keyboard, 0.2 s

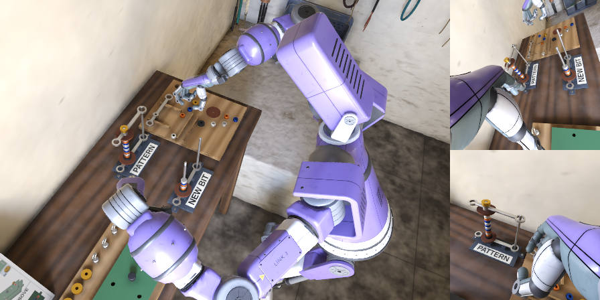R 0 947 902, -13 93 -35, -94 0 34, 17, tips 17 24 107, 17 69 108, 6 43 74, -10 40 66. L -107 890 484, 0 100 0, 15 0 -99, 96, tips 15 12 123, 21 -106 124, 4 -106 125, -13 -107 122. Base. Camera 1156, 10 78 61, 99 -13 0

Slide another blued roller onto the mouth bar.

R> a2 f23 w43 q1
